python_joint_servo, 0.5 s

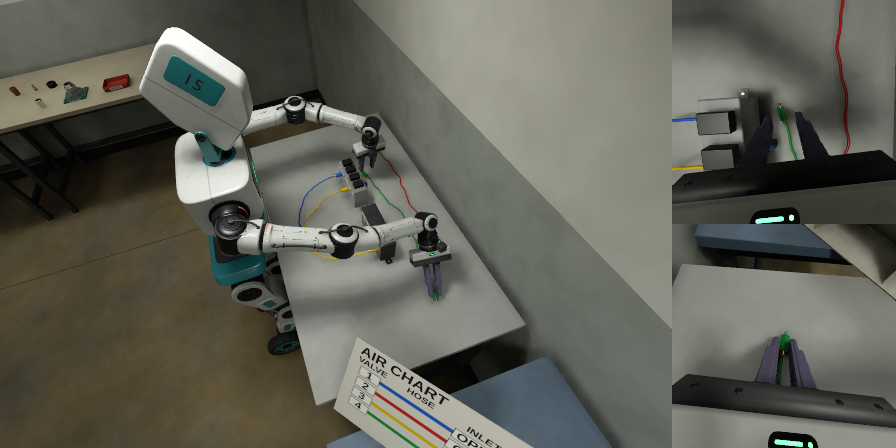R joints 77 21 -96 29 -124 87 112, 608 -472 21, -8 -62 -78, -99 12 0, 17. L joints 88 8 -99 46 -94 89 133, 604 152 63, -1 21 -98, 100 7 0, 40. Torso joints 388. Base. Camera 221 -841 1102, 12 58 -81, 94 -32 -9
right.servo_j([1.342, 0.362, -1.676, 0.501, -2.163, 1.517, 1.949])
right.gripper.move(0.017)
left.servo_j([1.535, 0.142, -1.735, 0.806, -1.636, 1.561, 2.316])
left.gripper.move(0.040)
torso.move(0.388)
base.move(0.000, 0.000, 0.000)

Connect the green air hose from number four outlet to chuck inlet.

right.servo_j([1.342, 0.362, -1.676, 0.502, -2.163, 1.517, 1.949])
right.gripper.move(0.000)
left.servo_j([1.460, 0.021, -1.769, 0.587, -1.655, 1.564, 2.382])
left.gripper.move(0.032)
